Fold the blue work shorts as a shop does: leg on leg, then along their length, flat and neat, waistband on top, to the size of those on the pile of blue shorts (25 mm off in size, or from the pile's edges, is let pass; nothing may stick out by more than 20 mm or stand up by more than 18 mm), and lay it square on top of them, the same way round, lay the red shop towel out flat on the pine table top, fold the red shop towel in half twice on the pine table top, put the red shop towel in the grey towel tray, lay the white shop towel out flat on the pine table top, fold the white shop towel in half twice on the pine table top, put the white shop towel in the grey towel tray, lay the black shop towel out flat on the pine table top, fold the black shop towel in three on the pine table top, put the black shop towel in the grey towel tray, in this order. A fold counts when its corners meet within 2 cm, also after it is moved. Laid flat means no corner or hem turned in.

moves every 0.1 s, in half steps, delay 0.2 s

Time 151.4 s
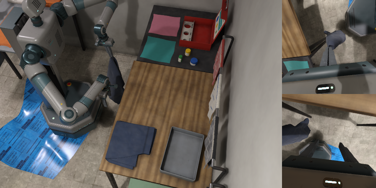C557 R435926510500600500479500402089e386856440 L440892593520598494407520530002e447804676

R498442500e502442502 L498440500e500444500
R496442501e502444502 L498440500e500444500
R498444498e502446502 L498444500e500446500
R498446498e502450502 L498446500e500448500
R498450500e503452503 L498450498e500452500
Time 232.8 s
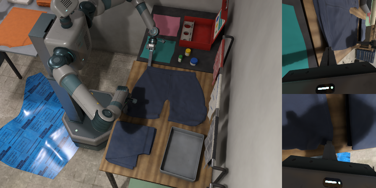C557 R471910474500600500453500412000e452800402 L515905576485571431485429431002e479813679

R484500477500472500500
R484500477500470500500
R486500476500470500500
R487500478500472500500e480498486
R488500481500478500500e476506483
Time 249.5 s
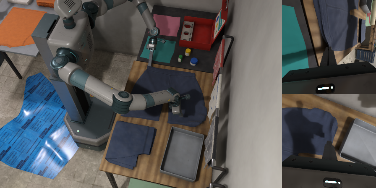C557 R570890456531595499496500400000e478790423 L515905575485571431485430431002e482813680

L458496510 B516500499
L457498508500500500500 B517500499
L457498508 B517500500
L457498508e486494512 B517500500
L455498509e486492512 B516500500
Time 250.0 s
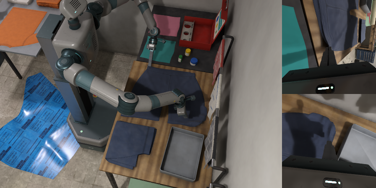C557 R577889454531595499496500400000e486790421 L516905575485571431485430431002e486812682

L458496510 B516500499
L460498509 B515500499
L461498506 B514500500
L465498506 B513500500
L469496504 B512500500
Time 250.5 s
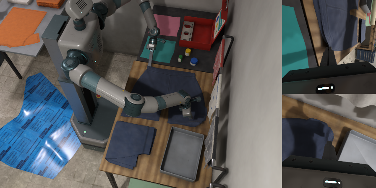C557 R585890452531595499496500400000e493790419 L515905575485571431485430431002e490810684

L473498504 B510500499
L477498503 B507500500
L481498503 B505500500
L486498503 B504500500
hold
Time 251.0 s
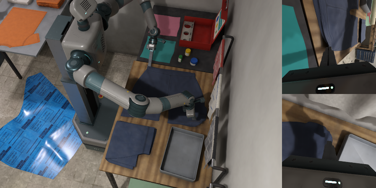C557 R590890451531595499496500400000e498790418 L515905575485571431485429431002e492809685

hold
hold
hold
L497496499500500500510
L500498500500500500516
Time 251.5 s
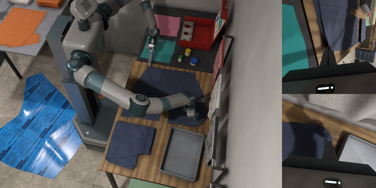C557 R590889450531595498496500400000e498790418 L515905576485571431485429431002e492809685

hold
L500500500
L499500498
hold
hold
hold
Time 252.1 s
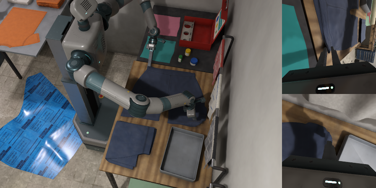C557 R590889450531595498496500400000e498790418 L515905576485571431485429431018e492809685

hold
hold
L498498496
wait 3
L502496517
L505494533
L510484547505500497500
R497498499500500500510 L511470544510500497504
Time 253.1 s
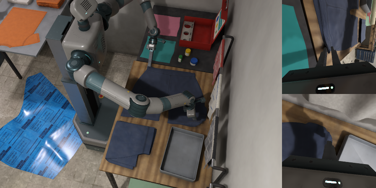C557 R590890450531595499496500400000e498790418 L515905577485571431485429431018e491809686

R497498499500500500508 L514446529518500496500
R497498499500500500503 L519430511524500495500
L528420497530500494500
R497498499500500500506 L537422488532500493505
R500500500501504497500 L546444484533500490500
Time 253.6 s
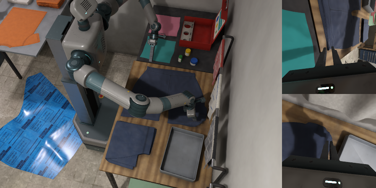C557 R590889451530595498496500400009e499790418 L519896583487578439483437424022e488802688

R503500501501506497505 L552466479532498488500e572476455
R508502507500508496500 L563486469530498485500
R513502509500510496504 L572494457529498486504
R518504513500510496500 L580498449526498485500
R519506515500510496503 L582498445522498487500
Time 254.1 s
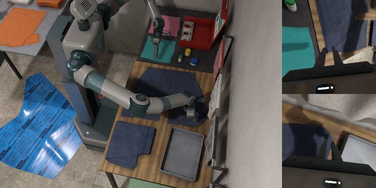C557 R591890451532595498492500400024e499791419 L529887579494590458480457412031e502798679

R519506515498510496500 L580498446521498487500
R519506515498508496504 L581498446521498487503e582490410
R521506516498508496500 L581498446521498487500e581488402
R521506516500508496504 L581500446521498487500e575488400
R522506518500510496500 L583500447521498487500e567492402
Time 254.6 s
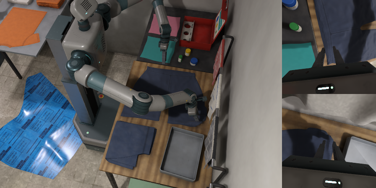C557 R596891454534594495486500401031e503792425 L547888569502596473478474406034e520796662

R522506518500508496500 L584500449521498487500e562490400
R522506518499508494500 L585500451516498487500
R521508519 L584502453514498488503
R522508518499504494500 L586506457511500490500
R521510521500502496503 L586512457507500492500
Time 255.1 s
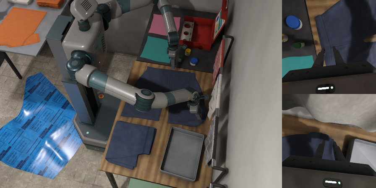C557 R601893458536593492480500402035e506795431 L564888558510599487478489403034e532794642

R521510521499500494500 L585520460505500493500e529516423
R521510521 L585524460503498492500e526518422
R521510521499500494500 L584530462504498491500
R521512519 L582532463504498491500
R521514519499500494500 L583538465505498493500
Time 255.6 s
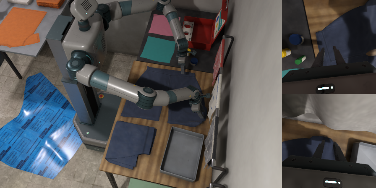C557 R606896462539592492479500402038e508798437 L583892550515599492478495403037e538797626

R519512520497500495503 L580538467504500494500
R515512517 L568534475504500494500
R512508514498500496500 L551526481
L529514490502500495500
hold
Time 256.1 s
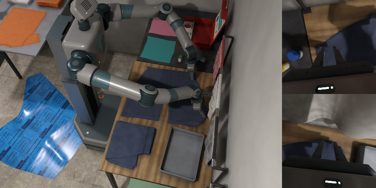C557 R610899466542590491479500402041e510802443 L599900543519598495478499402037e541804612

hold
hold
hold
hold
hold
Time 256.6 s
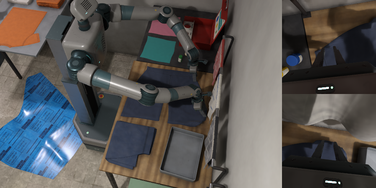C557 R611899467543590490479500402041e510802443 L602901542520598496478500402037e541805610

R496496502
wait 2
R497504499 L500504500
R499514498 L504512498
R500526500 L506522499
R502534499 L508528498
R502532499 L506526499e500518478
R501526497 L504520498
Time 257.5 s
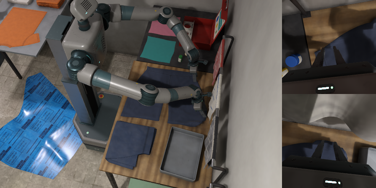C557 R612902467543590490479500402041e510806445 L603904542520598496478500402037e541807609

L502510499
L500502500
hold
hold
hold
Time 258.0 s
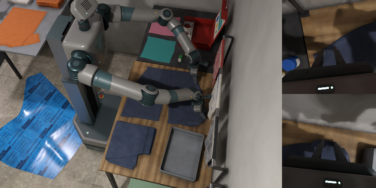C557 R612907466543590490479500402041e510809446 L604907542520598496478500402037e541808607

hold
R496502502 L497502499
R496506502 L497506499
R496508502 L497508499
R496508500500500500497e504512516 L498508501
R496506500500500500496
L498502501500500500497
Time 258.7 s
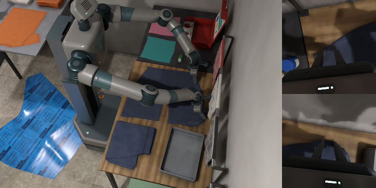C557 R612908467543590490479500402038e510810447 L604909542520598495478500402037e541809606

R496498500502500499503 L497498499500500500508
L497498499
R497498499 L497498499
hold
hold
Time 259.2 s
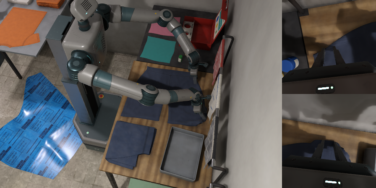C557 R612909467543590491479500402040e511810447 L604909542520598496478500402035e540810606

hold
R496498500500500500493 L497498499500500500495
hold
hold
hold
R497498499500500500496 L498498501500500500495
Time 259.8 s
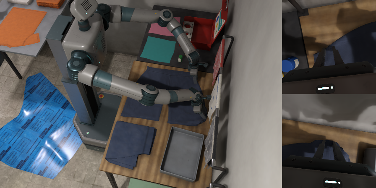C557 R612909467543590491479500402033e511810447 L604909542520598496478500402030e540810606

hold
hold
hold
R496498502500500500494 L497498499499500498496
hold
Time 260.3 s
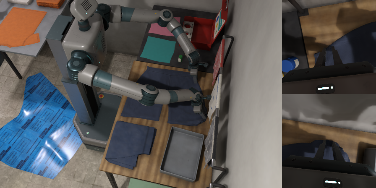C557 R612909466543590491479500402029e511810447 L604909542520598496478500402025e540810606

hold
hold
hold
R497498499499500498495 L498498501500500500495
hold
hold
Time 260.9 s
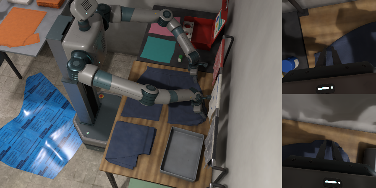C557 R612908467543590491479500402018e511810447 L604909542521598495478500402016e540810607

R496498500500500500500
hold
R496498500500500500495 L497498499500500500496
hold
hold
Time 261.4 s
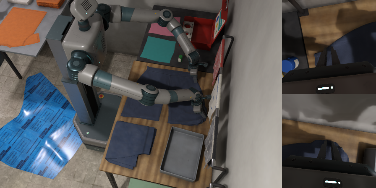C557 R612908467543590491479500402014e511810447 L604909542521598495478500402012e540810607

hold
R497498499500500500496 L498498501500500500496
hold
L498498501500500500503
hold
R496498502500500500497 L497498499500500500497
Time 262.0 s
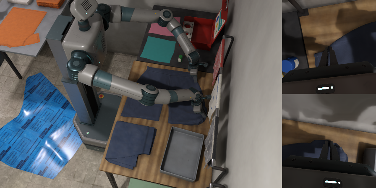C557 R612908466543590491479500402009e511810447 L604909542520598495478500402007e540810607

hold
R496500502500500500503
L497498499502500499505
R496500500500500500495
L497498499500500500495
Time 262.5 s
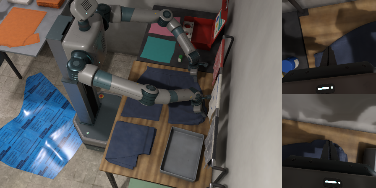C557 R612908467543590490479500402006e511810447 L604909542520598495478500402002e540810606

hold
L498498501
hold
hold
hold
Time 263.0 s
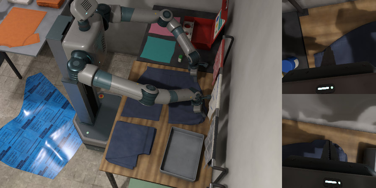C557 R612908467543590490479500402003e511810447 L604909542520598495478500402000e540810606

R496488500
R496476500
R494458501
R493446504
R487440506
R486438507e499456485
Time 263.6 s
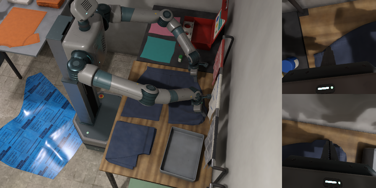C557 R612905467543590490479500402003e511806445 L604909542520598495478500402000e540810607

R479440508e498454483
R476442510e496452482
R471444510
R470446511
R474454511
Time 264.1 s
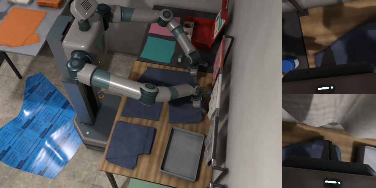C557 R608892469543590490479500402003e510795440 L604909542520598495478500402000e540810607

R479466508
R487480504
hold
R496494500
hold
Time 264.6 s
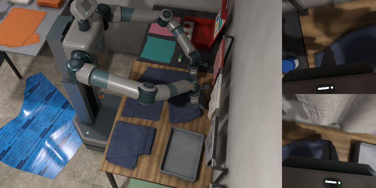C557 R605886470543590490479500402003e509789437 L604909542520598495478500402000e540810607

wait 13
R495496498496502500500
R492492497489506501500
R488488495479510504500
R487484496474512506500
R485482492470514508500
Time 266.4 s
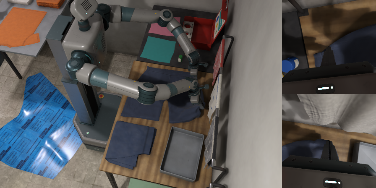C557 R604885470542590487477497403003e509788439 L604909542520598495478500402000e540810607

R485482492470514506500
R484482490468516507500
R484482490468516507500e519516569
R484482490468516507500e515522566
R484482490468516507500
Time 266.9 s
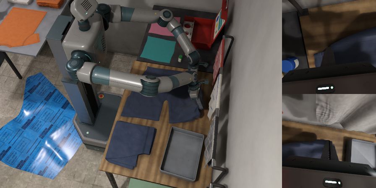C557 R602882468536587465468476408003e513786451 L604909542520598495478500402000e540810607

R484482490467516505500
R485482492467516505500
R484482490467516505500e508546570
R484482490470514506500 Le500504491
R487486491473512504500e505546555
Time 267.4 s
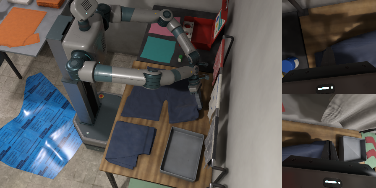C557 R599879467526578443460455420003e516791465 L604909542520598495478500402000e540810607

R487486493479510504500e502536548 Le499498489
hold
hold
hold
hold
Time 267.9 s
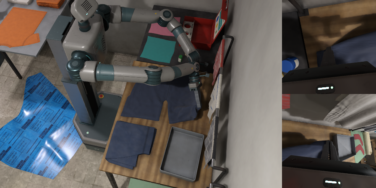C557 R597876466519569430456442431003e517796472 L604909542520598495478500402000e541809606

hold
hold
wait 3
R504502494
R513508489
R523518484501498497500
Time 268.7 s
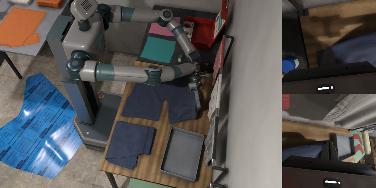C557 R597877466519569430456442431003e517796472 L604909542520598495478500402000e541809606

R531526482502498495500
R528536484505496493500
R522542491507496492500
R509544504512492492500
R499546521514492493500
